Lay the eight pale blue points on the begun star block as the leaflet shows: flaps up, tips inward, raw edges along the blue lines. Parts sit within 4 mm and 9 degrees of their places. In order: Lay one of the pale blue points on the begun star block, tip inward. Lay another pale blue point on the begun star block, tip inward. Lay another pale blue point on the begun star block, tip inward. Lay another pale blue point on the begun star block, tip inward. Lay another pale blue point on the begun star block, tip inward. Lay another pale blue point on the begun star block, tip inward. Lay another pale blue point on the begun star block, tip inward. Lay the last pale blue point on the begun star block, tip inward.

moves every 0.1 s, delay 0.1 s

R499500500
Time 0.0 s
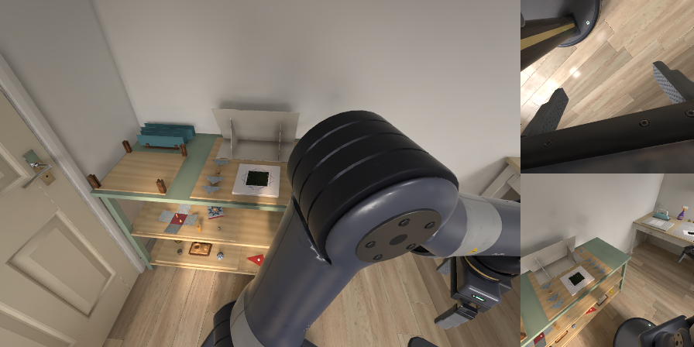C542 R598628299501600500552500585110e522534283 E442541

B501496497
B504486490
B508472480
B512460471
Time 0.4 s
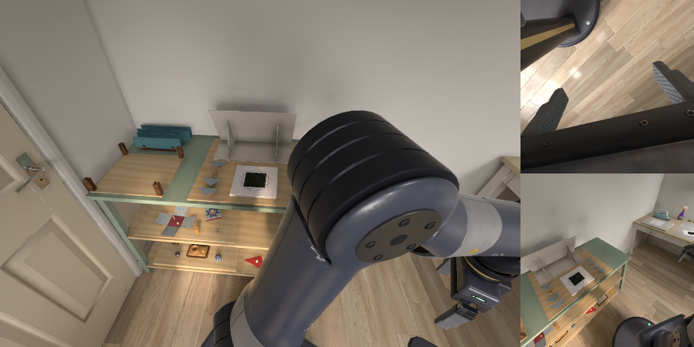C541 R598628299501600500552499585110e523534284 E442541

B514450463
B515444459
B516441457
B515443458
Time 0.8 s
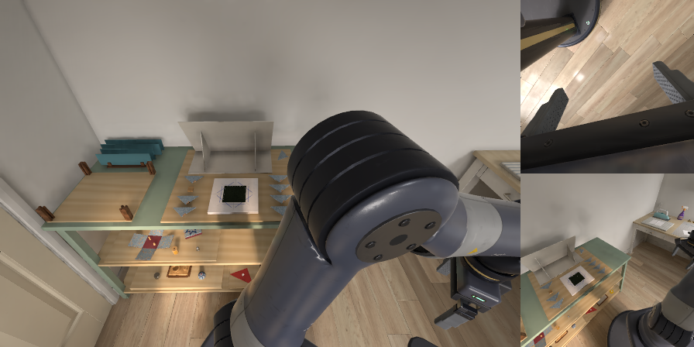C542 R598628299501600500552499585110e522534280 E442541

B514450463
B512458468
R499499500 B509470477
B505482487
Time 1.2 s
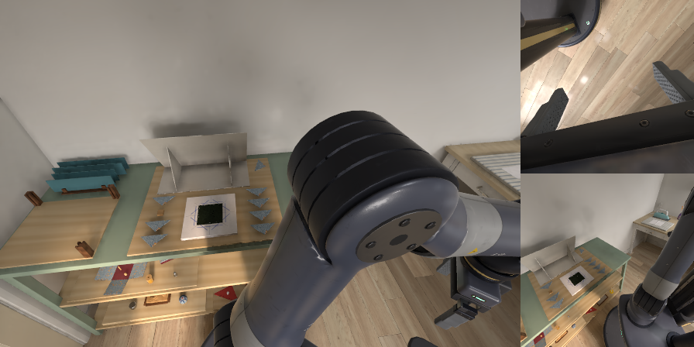C542 R598629299501600500552500585110e522534282 E442541

hold
hold
hold
hold
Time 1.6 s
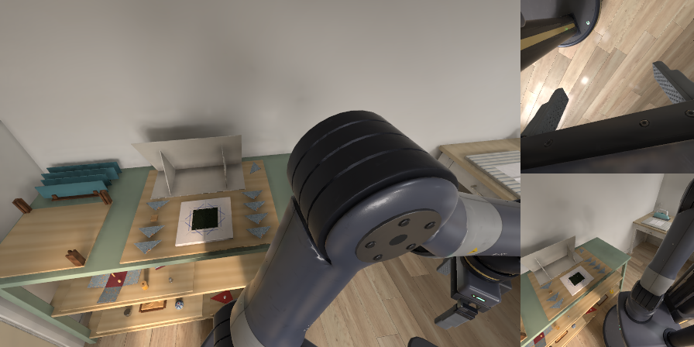C542 R598628299501600500552500585110e523534283 E442541

hold
B500499497
B501495487
B502489471
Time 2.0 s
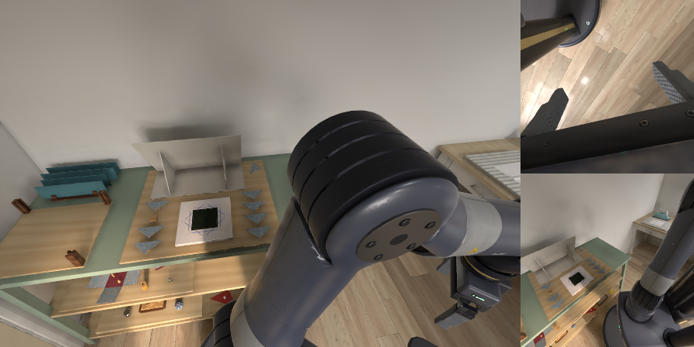C542 R598628300501600500552500585110e523534283 E442541

B502483456
B502478444
B503475435
B503473431
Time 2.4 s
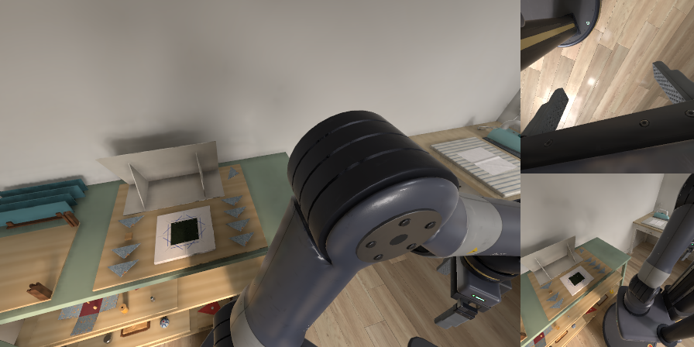C542 R598628299501600500552500585110e522534283 E442541

B503473430
B503474433
B503478441
B502482453
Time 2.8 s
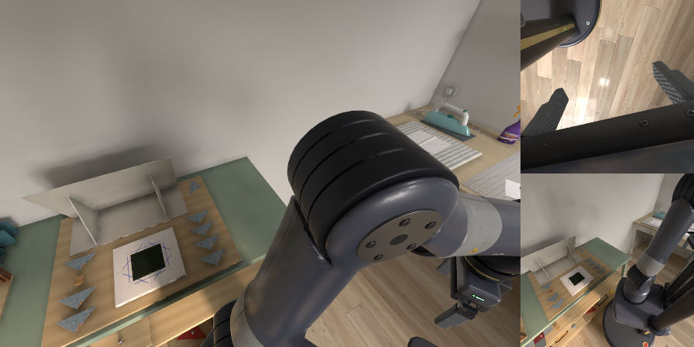C542 R598628299501600500552500585110e523534283 E442541

B502487465
B501493481
hold
hold
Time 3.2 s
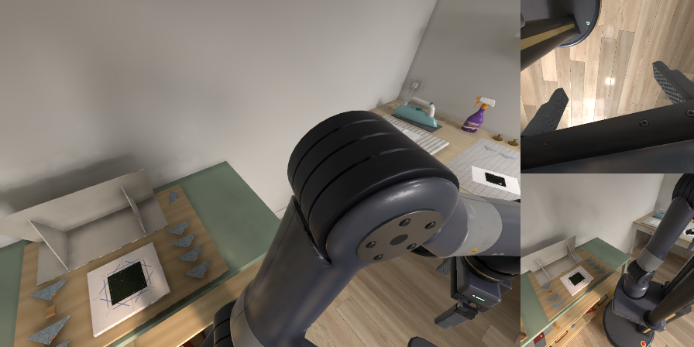C542 R598628299500600500552500585110e523534283 E442541

hold
hold
hold
E507501
E528503
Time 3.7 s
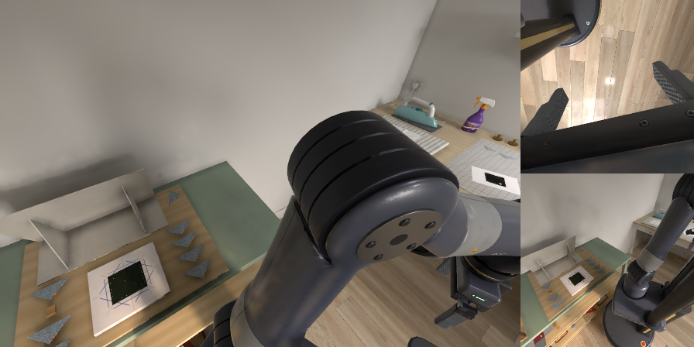C542 R598628299501600500552500585110e523534283 E442541

E559507
E593511
E621514
E639516
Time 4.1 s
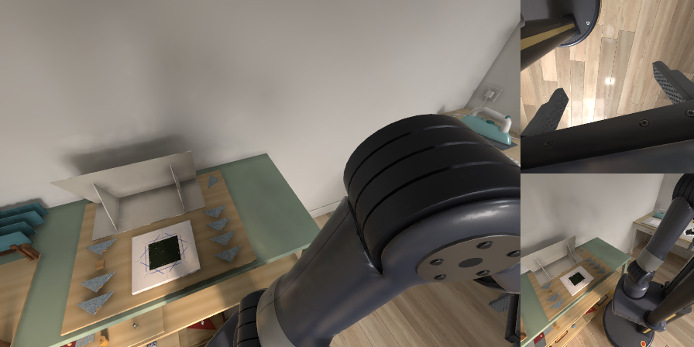C544 R616628265501600500577500563110e539533274 E461543

E645517
E638516
E617514
E586510
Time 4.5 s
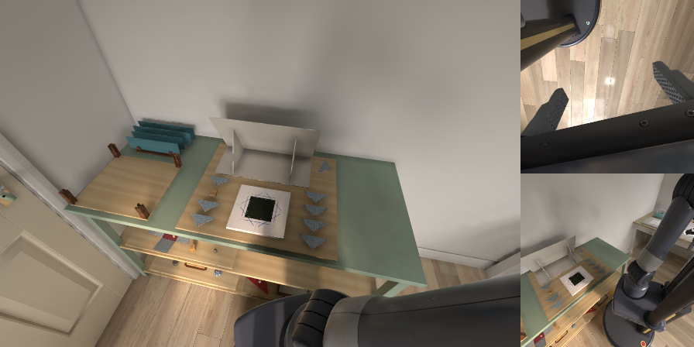C548 R616626196500600500600500509110e558532247 E495547

E550506
hold
hold
hold
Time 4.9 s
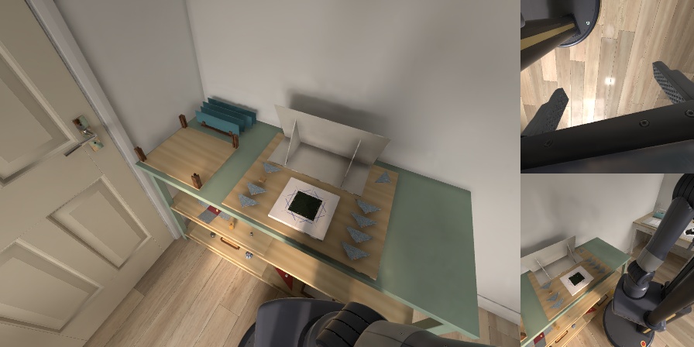C549 R608626178500600500600500492110e560531238 E505549

hold
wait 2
R506499505501498500500
R514498511502495499500
R525497520502491499500
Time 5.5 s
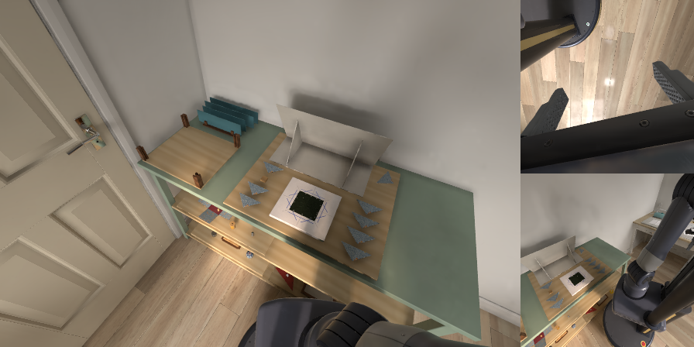C549 R611625179501600501600499495110e561531238 E505549

R535495529502487499500
R542494539502484499500
R545493548502481499500
R541493554502480498500
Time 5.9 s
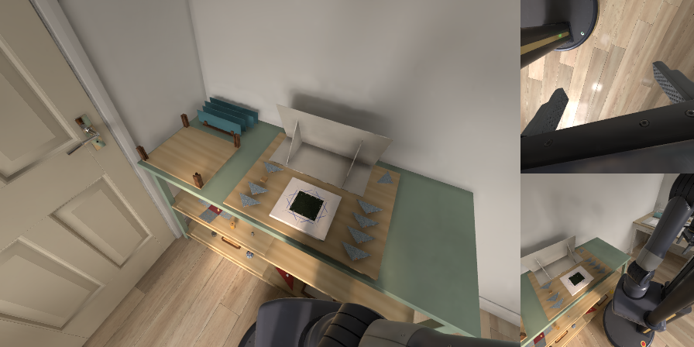C549 R628623195501600504598498518110e566532241 E505549

R537493558502480498500
R532493561503481498500
R528493562503481497500
R522493563502481497500
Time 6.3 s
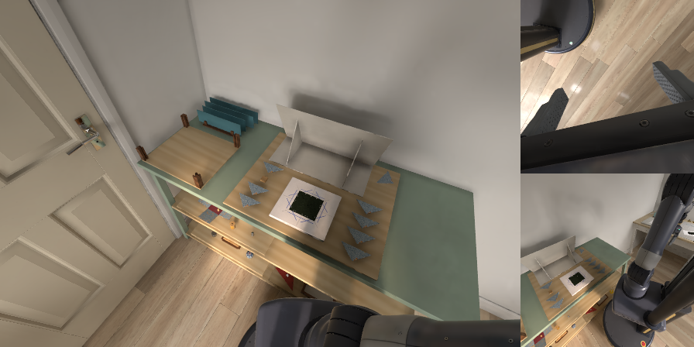C549 R642620221502600508589495546110e568531247 E505549

R517493565502481497500
R513493568503480497500
R509493569503480497500
R505493569502481497500
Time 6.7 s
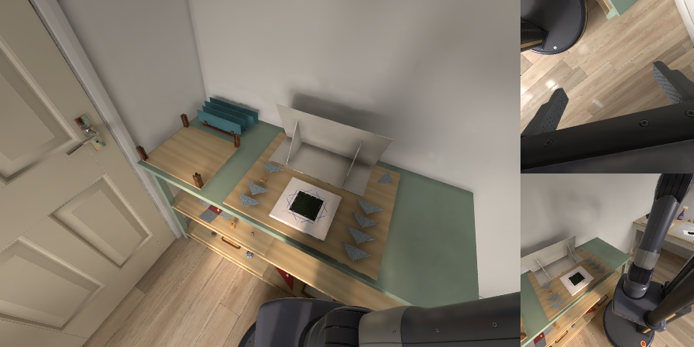C549 R648617250503599511571490570110e567531254 E505549

R501493567502481497500
R498493569503480497500
R495493568503481496500
R492493567502481496500
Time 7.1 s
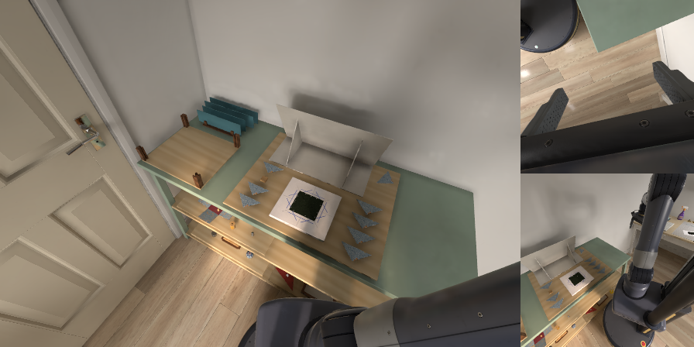C549 R647614279504599515548485587110e565530260 E505549

R489493566502481496500
R487493566502481496500
R485493566502481496500
R482493566502481496500
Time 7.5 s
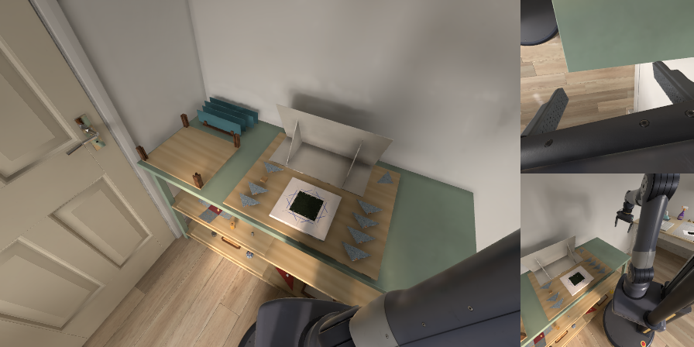C549 R642612308505598518520482596110e564530266 E505549

R480493565503481496500
R479493564503481496500
R476493564502480496500
R474493562502481495500
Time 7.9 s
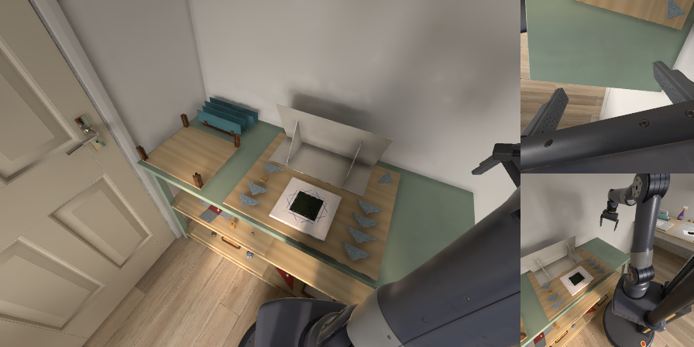C549 R632609336505598522491479597110e564531273 E505549

R472493561502481495500
R471493560502481495500
R468494560502481495500
R466493558502481495500
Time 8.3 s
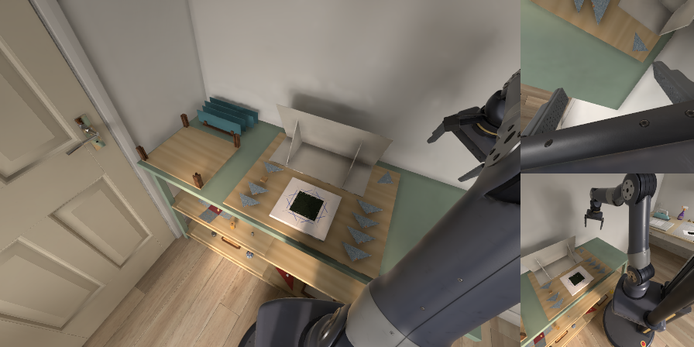C549 R619606362506597525462479590110e564533282 E505549

R464493556502481494500
R462493554502481494500
R460493553502481494500
R457493552501481494500
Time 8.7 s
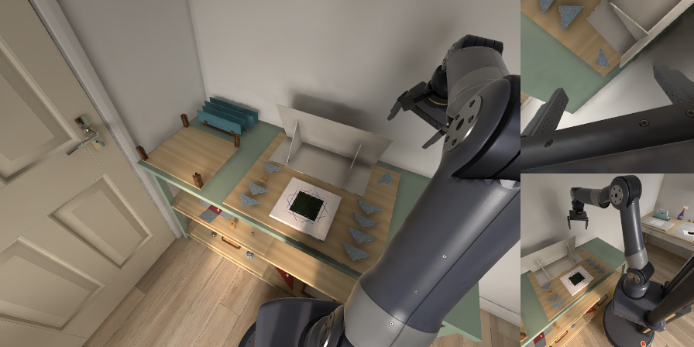C549 R602603386507596529436482575110e562537293 E505549

R455493550501482494500
R459493543502484495500
R463494535502486496500
R474496524502490497500
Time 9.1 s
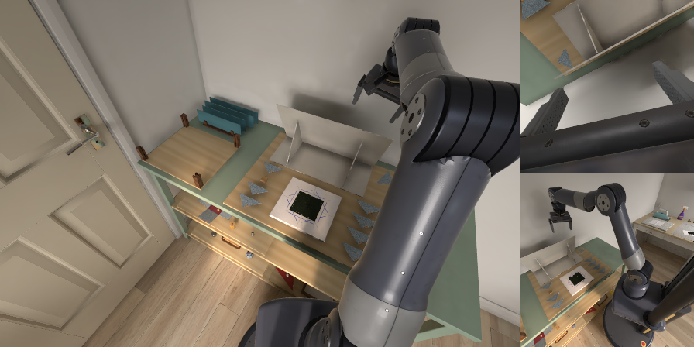C549 R584600405507595532419487557110e558542305 E505549

R484497514502494498500
R493498505502497499500
hold
R501499499
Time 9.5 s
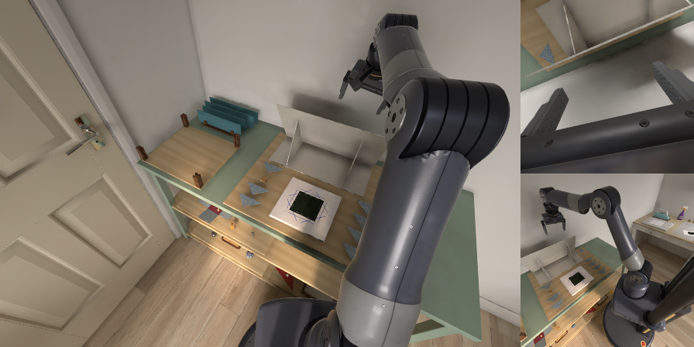C549 R579600409508594534415488552110e556543307 E505549

R501499499
R501499498500500500460
R500500493498502501460
R500502487497506503460
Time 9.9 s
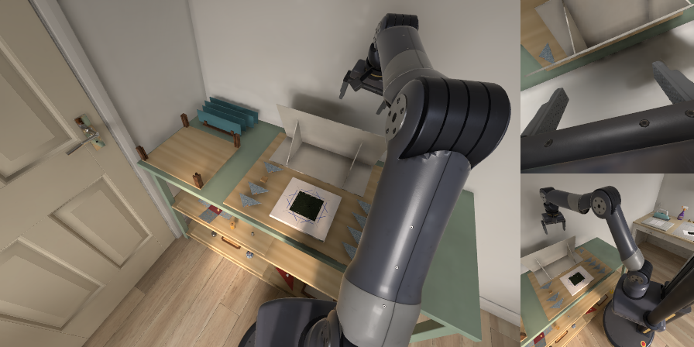C549 R579600408507594533416488553101e556543306 E505549

R500507476497511504460
R499512466497516506465
R499519457497521507500
R499526453497524507500
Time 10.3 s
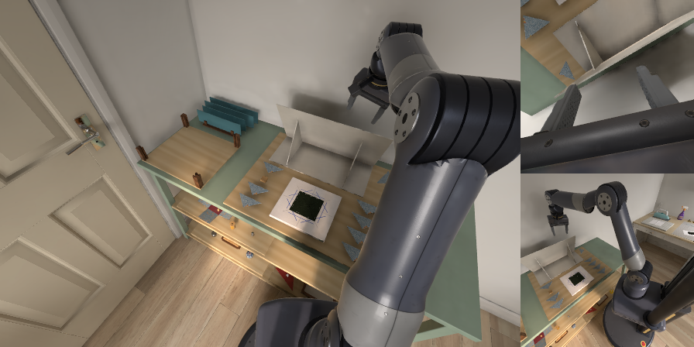C549 R579605395506596527431484571065e555538298 E505549

R499532450496525507500
R499535451496524507500
R500540451496525506500
R499543451496525506500
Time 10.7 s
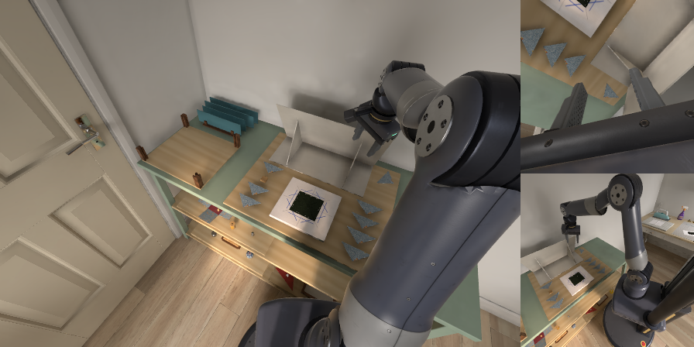C549 R579621374505598520464483592057e554533287 E505549

R499547451496525505500
R499549452496525505500
R499552452496525504500
R499555451496525504500
